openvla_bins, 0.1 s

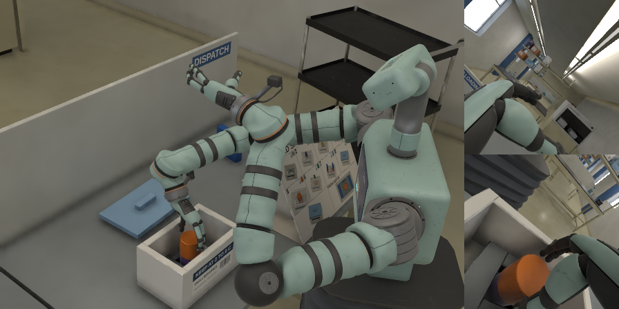R -110 222 1582, -7 84 53, 63 45 -63, 74, tips 13 -4 104, 18 83 105, 3 83 105. L -35 -174 1245, -10 -61 78, 98 8 18, 81, tips 13 10 103, 18 -89 104, 3 -89 105. Base. Camera 2036, 7 -84 -54

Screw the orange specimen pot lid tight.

128 128 128 128 128 128 235 128 128 128 128 128 128 128 128 128 128 128 128 128 128 128 255 128 128 128 128 128 128 128 128 128 128 128 128
